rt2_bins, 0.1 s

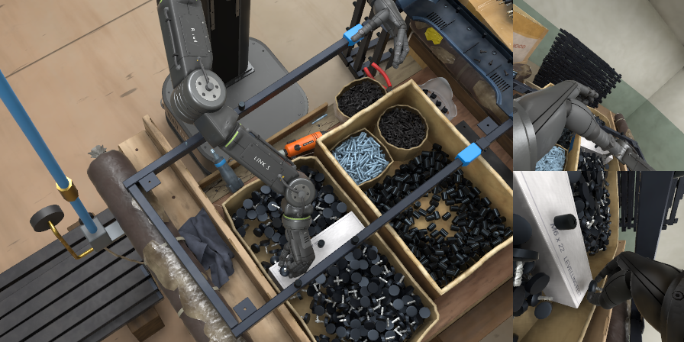R 709 -343 101, 6 -64 -77, 100 9 1, 12, tips 12 23 104, 13 57 105, 5 37 56, -8 34 50, -18 34 45. L 489 18 421, 36 -92 -16, -93 -36 -2, 81, tips 13 10 103, 18 -89 104, 3 -89 105, -11 -90 102, -24 -88 86. Camera 954 -660 1590, -30 25 -92, 58 82 3

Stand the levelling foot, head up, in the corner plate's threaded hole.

0 127 130 128 143 128 127 255 128 128 128 128 128 128 128 128 128 128 128 128 128 128 128 128 128 128 128 128 128 0 128 128 128 128 128 128 128 128 128 128 128 128 128 128 128
